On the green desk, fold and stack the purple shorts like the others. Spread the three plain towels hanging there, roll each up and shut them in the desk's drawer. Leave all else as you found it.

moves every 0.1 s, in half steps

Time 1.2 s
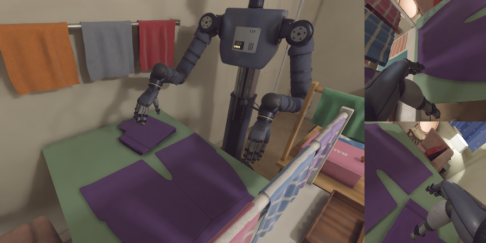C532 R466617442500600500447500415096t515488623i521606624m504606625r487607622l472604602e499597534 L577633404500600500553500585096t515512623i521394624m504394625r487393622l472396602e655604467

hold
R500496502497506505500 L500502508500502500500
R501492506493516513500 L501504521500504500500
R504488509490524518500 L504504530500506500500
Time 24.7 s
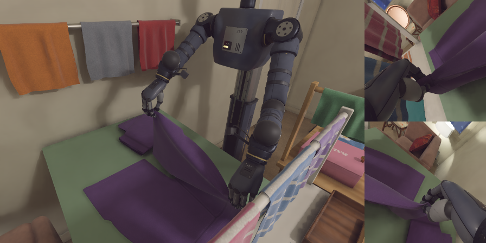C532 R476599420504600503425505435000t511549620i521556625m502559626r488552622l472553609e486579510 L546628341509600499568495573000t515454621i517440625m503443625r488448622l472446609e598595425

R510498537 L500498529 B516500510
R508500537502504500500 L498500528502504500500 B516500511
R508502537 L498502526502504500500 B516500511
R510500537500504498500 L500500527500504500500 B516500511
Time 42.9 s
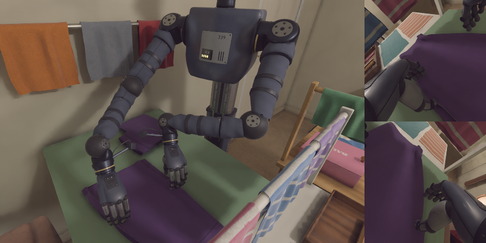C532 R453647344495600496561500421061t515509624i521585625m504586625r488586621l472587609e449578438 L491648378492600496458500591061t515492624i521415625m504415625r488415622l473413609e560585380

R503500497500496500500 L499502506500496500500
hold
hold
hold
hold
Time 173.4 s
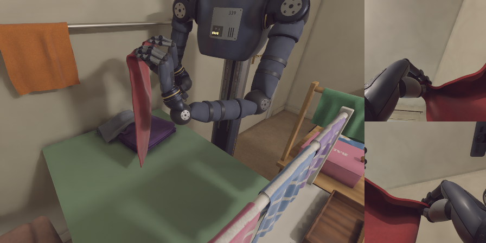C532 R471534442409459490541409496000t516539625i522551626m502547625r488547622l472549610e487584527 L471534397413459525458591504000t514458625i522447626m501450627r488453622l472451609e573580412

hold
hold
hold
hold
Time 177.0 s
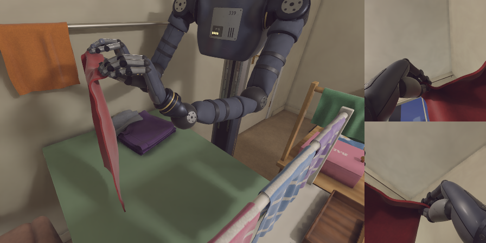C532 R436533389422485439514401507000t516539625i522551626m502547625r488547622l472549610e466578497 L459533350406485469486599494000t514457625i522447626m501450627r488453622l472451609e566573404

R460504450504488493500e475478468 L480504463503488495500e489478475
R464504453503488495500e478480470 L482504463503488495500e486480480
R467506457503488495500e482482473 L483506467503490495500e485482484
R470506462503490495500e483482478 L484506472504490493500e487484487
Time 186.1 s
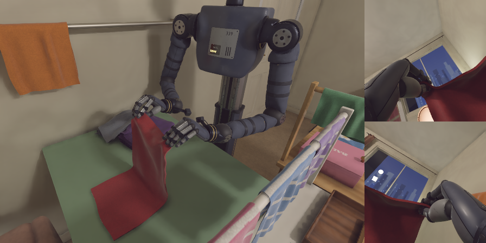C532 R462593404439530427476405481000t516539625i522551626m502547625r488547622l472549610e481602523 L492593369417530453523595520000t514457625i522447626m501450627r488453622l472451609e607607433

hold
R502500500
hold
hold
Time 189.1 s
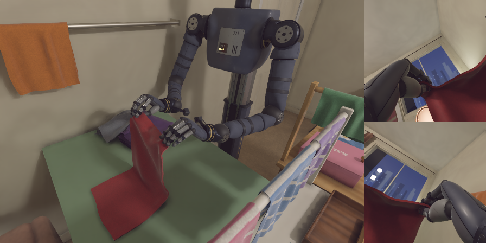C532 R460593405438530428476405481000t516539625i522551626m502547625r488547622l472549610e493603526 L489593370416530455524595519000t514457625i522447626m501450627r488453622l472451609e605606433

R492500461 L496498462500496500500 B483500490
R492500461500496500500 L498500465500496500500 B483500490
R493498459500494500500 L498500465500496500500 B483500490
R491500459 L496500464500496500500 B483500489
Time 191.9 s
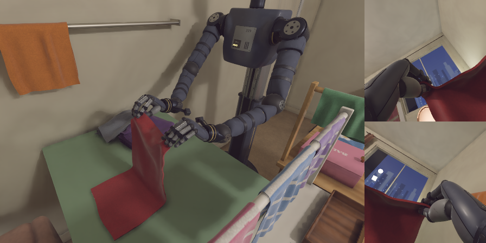C532 R462593404439531427476405480000t516539625i522551626m502547625r488547622l472549610e515582519 L491593369417530453524595520000t514457625i522447626m501450627r488453622l472451609e603593436

R500500498 L502500498
R502500498500498500500 L502500498
hold
R500502500
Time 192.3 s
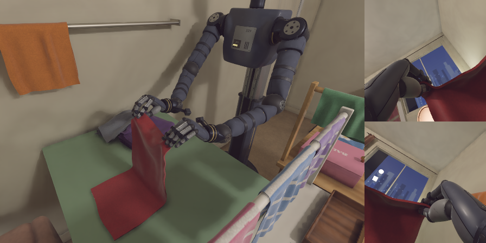C532 R462593404439531427476405480000t516539625i522551626m502547625r488547622l472549610e515582519 L491593369417530453524595520000t514457625i522447626m501450627r488453622l472451609e604593437

hold
hold
hold
hold
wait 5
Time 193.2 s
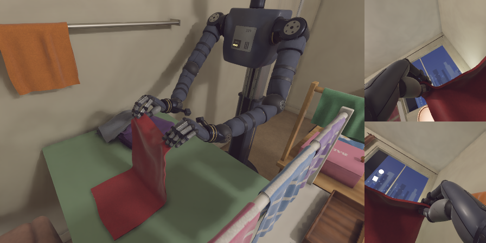C532 R462593404439531427476405480000t516539625i522551626m502547625r488547622l472549610e515582519 L491593369417530453524595520000t514457625i522447626m501450627r488453622l472451609e604593436

Le493504511
Le487508520
Le485508521
Le485506519
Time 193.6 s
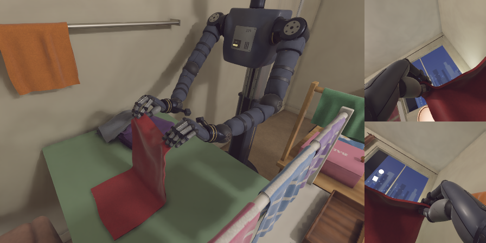C532 R462593404439531427476405480000t516539625i522551626m502547625r488547622l472549610e515582519 L491593369417530453524595520000t514457625i522447626m501450627r488453622l472451609e601595440

Le485506519
Le485506521
Le483504521
Le483502521
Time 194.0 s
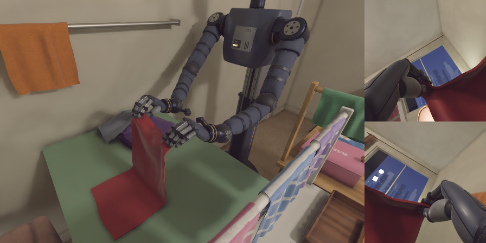C532 R462593404439531427476405480000t516539625i522551626m502547625r488547622l472549610e515582519 L491593369417530453524595520000t514457625i522447626m501450627r488453622l472451609e598596444

hold
hold
hold
hold
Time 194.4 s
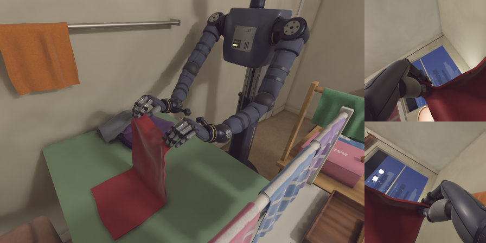C532 R462593404439531427476405480000t516539625i522551626m502547625r488547622l472549610e515582519 L491593369417530453524595520000t514457625i522447626m501450627r488453622l472451609e597596446

R514516511502500498500e496512516 L514516511502500498500
R526532522503500495500e493520531 L526534522503500495500
R531540528503500495500e496522534 L531538528503500495500
R533538526505500495500e503524531 L531534528505500495500
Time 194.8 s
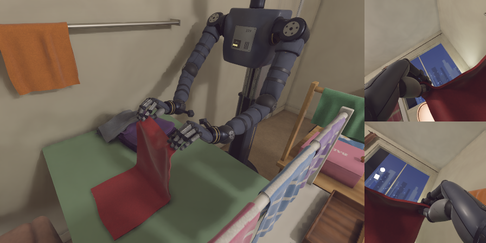C532 R466599408440534427473406478000t516539625i522551626m502547625r488547622l472549610e514585524 L496599372418534454526594522000t514457625i522447626m501450627r488453622l472451609e602599449

R533540526505500495500 L531538526505500495500
R529538525503500495500 L531538526503500497500
R529538525503500495500 L532540524503500495500
R531538526505500495500 L529538525505500495500
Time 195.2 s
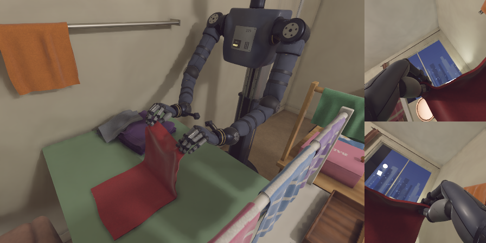C532 R474608413442539428470408475000t516539625i522551626m502547625r488547622l472549610e517591531 L503608378419538455530592525000t514457625i522447626m501450627r488453622l472451609e610604454

R531538526505500495500 L529538525505500495500
R529538525503500495500 L531538526503500495500
R529538525503500495500 L531538526503500495500
R531538526505500495500 L531538526505500495500
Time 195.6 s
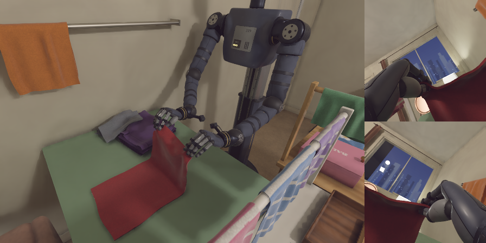C532 R480617419443543430466410472000t516539625i522551626m502547625r488547622l472549610e521596537 L510617384421543456534590528000t514457625i522447626m501450627r488453622l472451609e616606460

R531536526505500495500 L531536526505500495500
R531538526503500495500 L531538526505500495500
R529538525503500495500e510512521 L529538525503500495500
R527536525505500495500 L528534523503500495500
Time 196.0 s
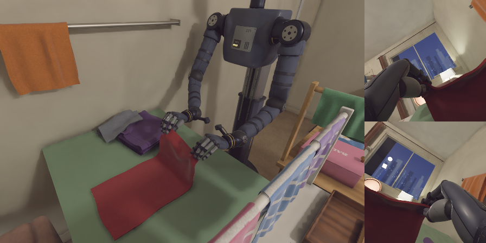C532 R487626425445548431462413469000t516539625i522551626m502547625r488547622l472549610e525600542 L517626390423548458537587531000t514457625i522447626m501450627r488453622l472451609e623608465

R517520514 L515520514
L505506505
hold
hold
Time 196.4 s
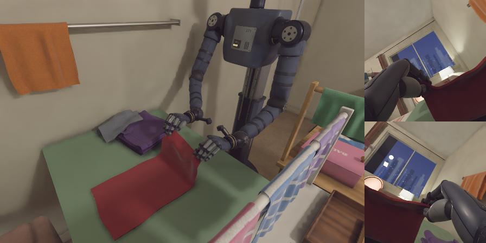C532 R490628427446549432461413468000t516539625i522551626m502547625r488547622l472549610e526601544 L519628392423549458538587532000t514457625i522447626m501450627r488453622l472451609e625608467

hold
R500500500
hold
L498500500
hold
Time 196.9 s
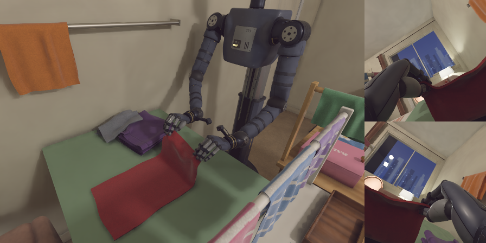C532 R490628427446549432461413468000t516539625i522551626m502547625r488547622l472549610e526601543 L519628391423549458538587532000t514457625i522447626m501450627r488453622l472451609e625608466

hold
hold
R513516513502500498500 L514516511502500498500
R527534525503500495500 L527534525505500495500
R534540530503500495500 L534540530505500495500
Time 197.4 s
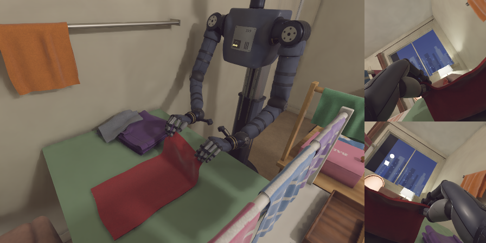C532 R493632429447551433460415467000t516539625i522551626m502547625r488547622l472549610e527602546 L522632394424551459540585534000t514457625i522447626m501450627r488453622l472451609e627609469

R536540529505500495500 L534540530503500495500e520502529
R535542528505500495500 L535542528503500495500e520500529
R533540528505500495500 L533540526505500495500e523500526
R531538528506500493500 L531540526506500493500
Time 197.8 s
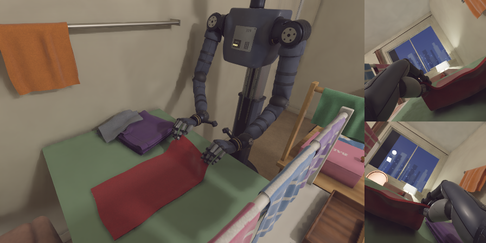C532 R500641436449556435457417464000t516539625i522551626m502547625r488547622l472549610e532604550 L529641400426555461543583536000t514457625i522447626m501450627r488453622l472451609e632609475

R529536525504500493500 L529536525506500493500
R526532522503500495500 L528532523505500495500
R524530520505500495500 L524528520503500495500
R521526517505500495500 L521526517503500495500
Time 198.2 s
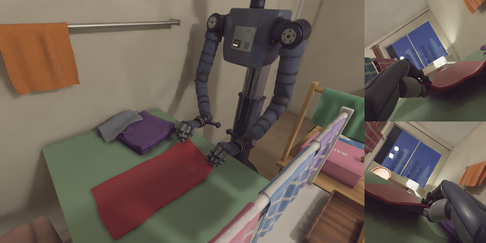C532 R506649441451560437453421461000t516539625i522551626m502547625r488547622l472549610e535606554 L536649406429560463547579539000t514457625i522447626m501450627r488453622l472451609e636609479

R519524515505500495500 L517524514505500495500
R516522512505500495500 L515522514505500495500
R514520511503500495500 L514518511503500495500
R512516511503500495500e501500506 L512516511503500495500
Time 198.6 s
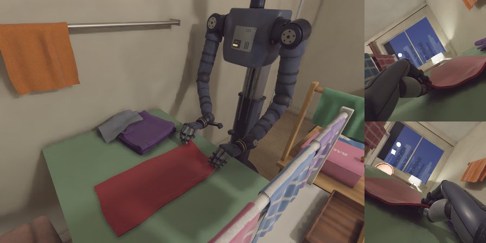C532 R510654444454564439450424459000t516539625i522551626m502547625r488547622l472549610e538607555 L539654408431564465550576542000t514457625i522447626m501450627r488453622l472451609e639608480

R510512509503500495500 L510514509503500495500
R505506505 L505508505
hold
R500500500 L500500500
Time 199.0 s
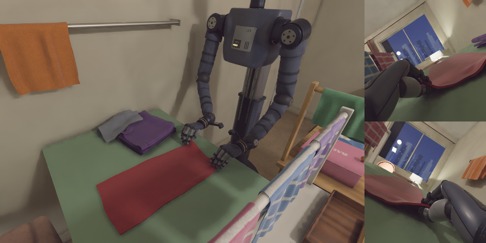C532 R512656445455566440448426457000t516539625i522551626m502547625r488547622l472549610e538607556 L541656410433566466552574543000t514457625i522447626m501450627r488453622l472451609e640608481

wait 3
R500500500
hold
R498500500
hold
R500500500
hold
Rt504536481i497478489m503492495r500501500l500501500 Lt506465481i497521490m504512493r500499500l500499500
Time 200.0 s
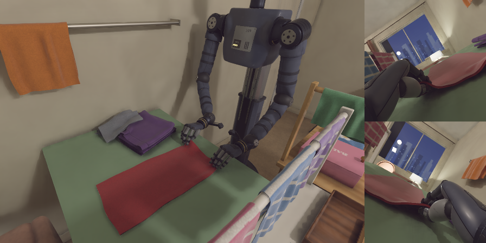C532 R511656445455566440448426457000t516539625i522551626m502547625r488547622l472549610e538607556 L541656410433566466552574543000t514457625i522447626m501450627r488453622l472451609e640608481

R500498500502500500500t502522491i498489495m502498498r500504500l500505500 L500498500502500500500t504481491i498511495m503505496r500496500l499495500
R500498500502500498500t499503498i499504500m500508500r500510500l500508500 L500498500502500498500t502500498i499500498m502497498r500491500l500490501
R500498500t498494499i499510500m498512500l500511500 L500498500t501510500i499490501m502488501r499489500l500490500
R500498502t497494500i500506499r500508500 L502496500t501507500i499497499m502494499r500493500l500494500
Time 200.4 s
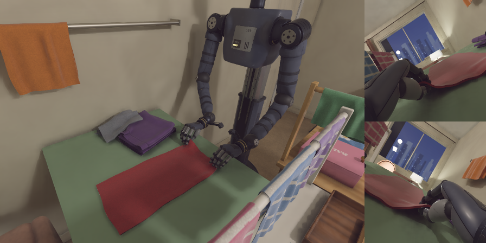C532 R512656445456567440448426457001t516539624i521557626m504554625r488555622l472557610e538607556 L541656410433567467552574543001t515459624i521443626m503444626r487445621l472442610e640608480

R500496502502500498500t498489500i500508498m500512500r500509500l500508500 L502496502502500498500t501513500i499492499m502490499r500491500l501494499
Rt499493500i500505499m500507500r500508500l500507500 Lt500507500i500496499m501496499r500494500l501494500
R502498500500500498500t500494500i500506500m500506500r500508500l501507500 L502498500500500498500t500507500i500493500m500494500r500492500l500492500
R502498500500500498500t501494500i500506500m500505500r500507500l501508500 L502498500500500498500t500505500i500495500m499495500r500494500l500492500
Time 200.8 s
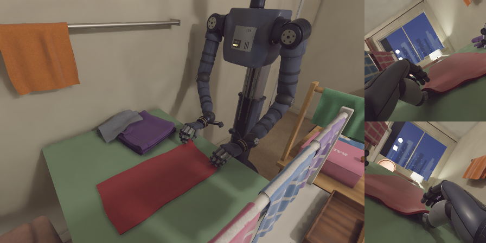C532 R512655445456568441447427456021t514529624i521565625m504566625r488565622l472566610e538607557 L541655410434568467553573544020t515471624i521436625m505436625r487436621l473435609e642608480

R502496500i500505500 L502496502t500505500i500494500m499494500r500494500l500493500
R502496502502500498500t500493500i500506500m500506500r500506500l500506500 L502496502502500498500t500506500i500494500m500494500r500494500l500493500
R502498502 Lt500505500i500495500m500495500r500495500
R502498502500500498500t500494500i500505500m500506500r500506500l500506500 L502498500500500498500t500507500i500494500m500494500r500494500l500494500
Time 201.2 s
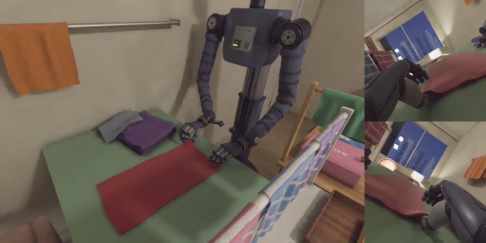C532 R512655445457569442446429455035t515522624i521572625m504572625r488572622l473574610e538607558 L541655410435569468554571545033t515477624i521429625m504429625r487428622l472426609e643607480

R502496502 L502496502
R505496505t500497500i500503500m500503500r500504500 L505496505t500504500i500496500m500497500r500497500l500497500
R510496509r500502500 L510496509r500498500
R517498514t500498500i500502500m500501500l500502500 L517496514t500502500m500498500r500498500l500498500
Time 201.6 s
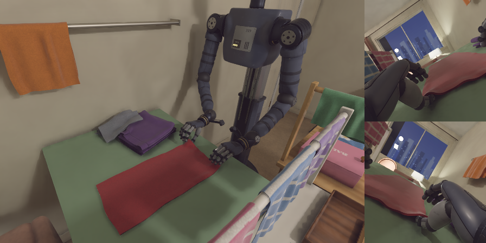C532 R513654446458569442446429455043t515518624i521576625m504576625r488577622l473578610e539607560 L543654411435569468554571545043t515482624i521424625m504424625r487424622l472422609e645607481

R524498520r500501500 L524498520
R524496520t500498500m500501500r500501500 L524498520i500499500
R519496517m500501500 L519496517t500501500r500499500
R512494509i500501500m500501500r500501500 L510494510t500501500i500499500m500499500l500499500
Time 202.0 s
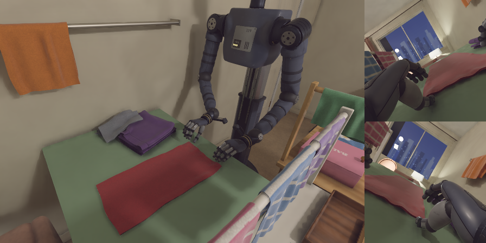C532 R518653451458569442446429455046t515516624i521577625m504577625r487578622l473580610e542608564 L548653415435569468554571545046t515484624i521423625m504423625r487422621l472420609e649606485

R503490503 L503490503
R498484500500500502500t500499500i500501500m500501500r500501500l500501500 L498482498500500502500t500501500i500499500m500499500r500499500l500499500
R497474497497500503500r500501500 L497474497497500503500
R493466494497500503500t500498500i500501500m500502500r500502500l500502500e489498504 L493468496t500502500i500498500m500499500r500498500l500499500
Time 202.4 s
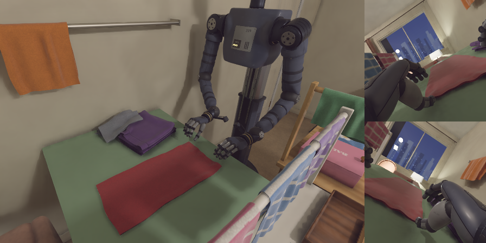C532 R518649451457568441447428456048t515515624i521578625m504578625r487579621l473581610e542608566 L547649415434568468553572544048t515484624i521422625m504422625r487421621l472419609e651605485

R489460493m500501500r500501500 L491462494498500502500i500499500r500499500
R486456489498500502500i500502500m500501500r500501500 L486454489497500503500i500499500m500499500r500499500l500499500
R483452484497500503500 L483450484
R485460486 L485460486500500502500
